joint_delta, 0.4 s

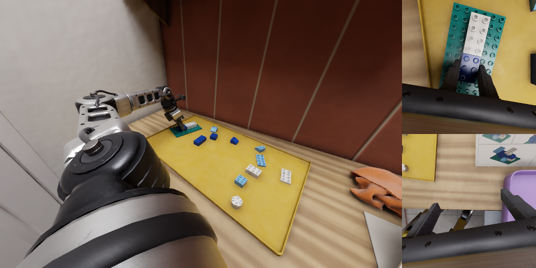R joints -22 142 56 129 -52 58 32, 327 -91 246, 27 22 -94, 64 -77 0, 110. L joints 105 104 -109 68 -80 66 -34, 291 706 32, 35 3 -93, 9 -100 0, 30. Torso joints 325. Base. Head 62 34. Camera 81 78 418, 39 74 -56, 88 -47 0

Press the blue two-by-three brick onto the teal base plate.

L496497500501496499506514
